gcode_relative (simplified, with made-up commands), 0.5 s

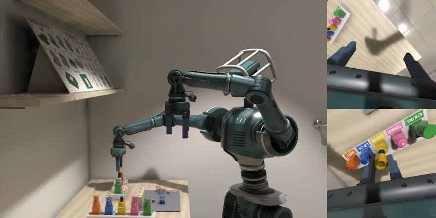R 427 -614 996, -1 -1 -100, 65 76 -2, 28. L 488 130 1289, 0 0 -100, 0 100 0, 110. Base. Camera 1217 1366 1485, -48 -88 -7, -88 48 0

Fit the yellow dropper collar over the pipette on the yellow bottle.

T1 G91 G1 X-0.2 Y-0.2 Z-24.4 A0.0 B0.0 C0.0 S0.0
